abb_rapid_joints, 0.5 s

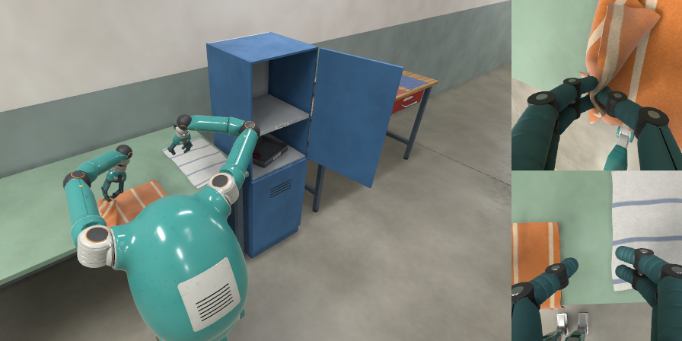R joints 116 86 -78 108 -94 73 -39, 583 -289 1018, 47 0 -88, -1 -100 -1, 40, tips 0 -29 145, 12 28 146, -12 28 147. L joints 120 26 -92 59 -90 104 -33, 582 85 903, -1 48 -88, 1 -88 -48, 0, tips 0 8 145, 12 -7 147, -12 -7 147. Torso joints 410. Base. Camera -774 266 1908, 64 -50 -58, -61 -79 0
T_ROB_R: MoveAbsJ [115.8,86.0,-78.5,107.9,-94.4,73.5,-38.8], vmax, fine, tool0;
T_ROB_R: g_MoveTo 40.0;
T_ROB_R: Set_thumb [0.0,-29.0,145.3];
T_ROB_R: Set_index [11.5,27.9,146.2];
T_ROB_R: Set_middle [-11.5,28.3,146.5];
T_ROB_L: MoveAbsJ [119.7,25.5,-91.8,58.7,-89.9,104.2,-33.5], vmax, fine, tool0;
T_ROB_L: g_MoveTo 0.0;
T_ROB_L: Set_thumb [0.0,7.8,145.5];
T_ROB_L: Set_index [11.5,-6.8,147.1];
T_ROB_L: Set_middle [-11.5,-7.4,146.9];
Set_torso [410.0];
Set_base [0.0,0.0,0.0];

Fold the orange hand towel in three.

T_ROB_R: g_MoveTo 40.2;
T_ROB_R: Set_thumb [0.0,-29.7,145.1];
T_ROB_R: Set_index [11.5,27.7,146.2];
T_ROB_R: Set_middle [-11.5,28.4,146.5];
T_ROB_L: MoveAbsJ [117.4,8.7,-97.4,37.9,-93.9,107.2,-39.1], vmax, fine, tool0;
T_ROB_L: Set_thumb [0.0,-23.2,125.7];
T_ROB_L: Set_index [11.5,18.1,132.7];
T_ROB_L: Set_middle [-11.5,17.3,133.2];
